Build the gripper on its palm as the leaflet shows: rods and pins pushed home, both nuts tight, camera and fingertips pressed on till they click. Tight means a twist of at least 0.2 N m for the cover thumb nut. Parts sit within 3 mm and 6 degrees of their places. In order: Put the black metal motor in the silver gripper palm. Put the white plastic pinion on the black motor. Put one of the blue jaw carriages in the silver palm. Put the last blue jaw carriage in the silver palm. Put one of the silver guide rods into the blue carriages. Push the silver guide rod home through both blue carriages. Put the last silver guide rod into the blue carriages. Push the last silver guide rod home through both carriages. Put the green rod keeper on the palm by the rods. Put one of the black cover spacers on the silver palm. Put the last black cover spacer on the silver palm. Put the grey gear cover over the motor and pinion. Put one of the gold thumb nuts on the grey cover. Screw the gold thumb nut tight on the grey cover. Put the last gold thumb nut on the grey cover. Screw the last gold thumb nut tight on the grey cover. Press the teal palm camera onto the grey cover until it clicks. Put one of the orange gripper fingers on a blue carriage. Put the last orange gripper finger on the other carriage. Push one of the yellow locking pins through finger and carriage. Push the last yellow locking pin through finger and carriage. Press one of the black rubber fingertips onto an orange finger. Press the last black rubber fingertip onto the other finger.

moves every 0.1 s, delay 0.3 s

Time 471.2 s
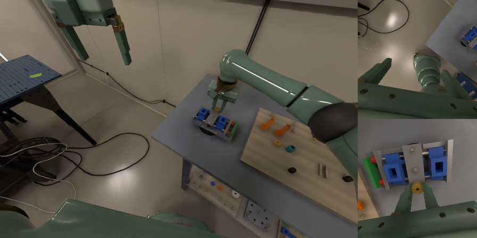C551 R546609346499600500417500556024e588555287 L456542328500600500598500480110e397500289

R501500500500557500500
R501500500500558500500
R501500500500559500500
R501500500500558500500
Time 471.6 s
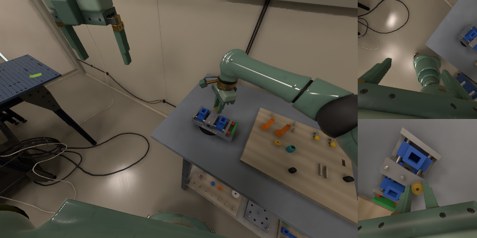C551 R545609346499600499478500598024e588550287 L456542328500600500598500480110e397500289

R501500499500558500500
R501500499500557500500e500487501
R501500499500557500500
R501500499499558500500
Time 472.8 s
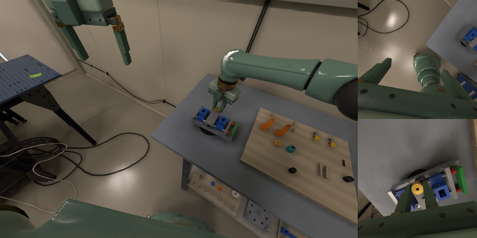C551 R546609346499600499563500422024e588537289 L456542328500600500598500480110e397500289

hold
R500499499500502500500
hold
hold
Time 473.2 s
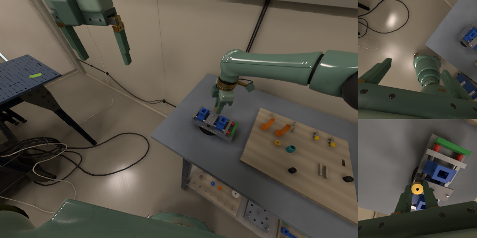C551 R546609346499600499497499400024e586532289 L456542328500600500598500480110e397500289

hold
R500499499500500500515
R500499499500500500510
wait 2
R500500499500496500500
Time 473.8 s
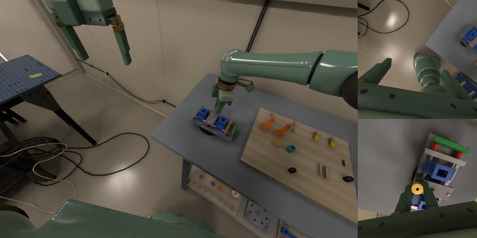C551 R546609346499600499495499400036e586532289 L456542328500600500598500480110e397500289

R500500499500476500500
R500500499500455500500
R501500500500445500500
R500500500500442500500e502510500
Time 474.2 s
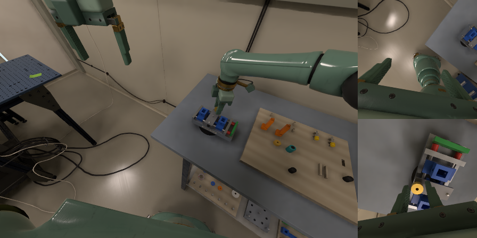C551 R546609345499600499497499400034e586532289 L456542328500600500598500480110e397500289

R500499500500442500500
R500499500500442500500
R500500500500443500500
R500500500500442500500
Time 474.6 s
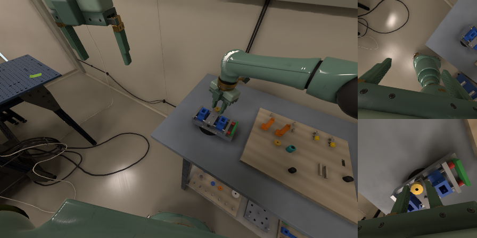C551 R546609345499600499565500424034e587537289 L456542328500600500598500480110e397500289

R500500499500442500500
R500500499500442500500
R499500500500442500500
R499500500501442500500e499507500
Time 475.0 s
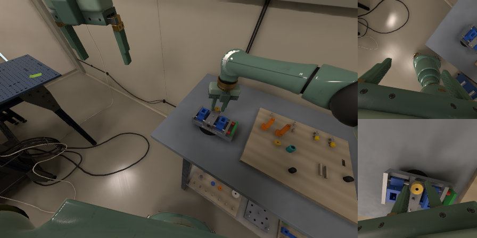C551 R546609346499600499600501500034e588542288 L456542328500600500598500480110e397500289

R499499499501443500500
R500499499500442500500
R500500499500442500500
R500500500500443500500
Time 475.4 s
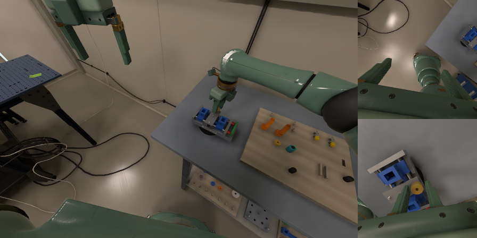C551 R546609346499600499566501575034e588546288 L456542328500600500598500480110e397500289

R500499500501442500500
R499499499501442500500
R500500499501443500500
R500500499500447500466
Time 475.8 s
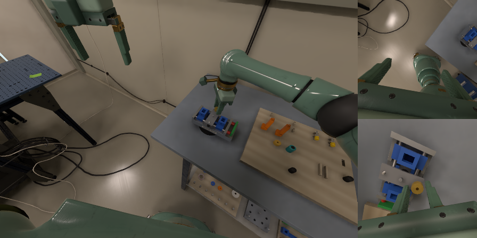C551 R546609346499600499496501600034e588550287 L456542328500600500598500480110e397500289

R500500499500465499500
hold
R500499499500498500500
R500499499500504500500
